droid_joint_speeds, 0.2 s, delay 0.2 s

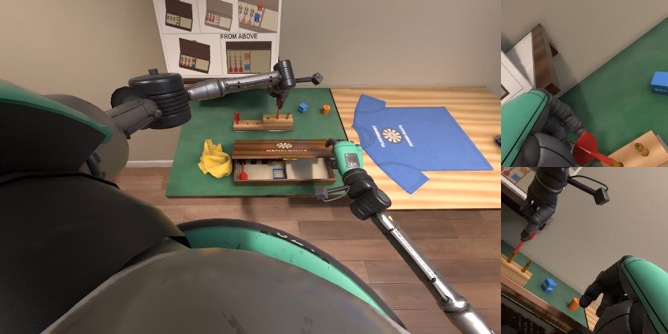R joints 7 39 -44 111 -30 -24 66, 473 -63 155, 57 27 -78, 71 33 63, 15, tips 15 26 124, 15 68 125, 6 43 74, -10 40 66, -21 39 60. L joints 62 23 -75 61 27 -63 75, 650 160 140, 7 -1 -100, -91 -41 -6, 14, tips 15 -26 124, 15 -67 125, 6 -43 69, -10 -41 62, -21 -40 56. Torso joints 414. Base. Head 24 59. Camera 65 27 637, 46 21 -86, 41 -91 0

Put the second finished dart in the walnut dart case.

[0.00, 0.00, 0.00, 0.00, 0.00, 0.00, 0.00, 0.87, 0.000, 0.000, 0.000, 0.000, 0.000, 0.000, 0.000, 0.000, 0.000, 0.000, 0.000, 0.000, 0.000, 0.000, 0.000, -0.24, 0.43, 0.16, 0.38, 0.14, 0.70, 0.30, 0.88, 0.000, 0.000, 0.000, 0.000, 0.000, 0.000, 0.000, 0.001, 0.008, 0.000, 0.003, 0.005, -0.003, 0.000, 0.008, -0.001, 0.000, 0.000, 0.00, 0.00, 0.00]
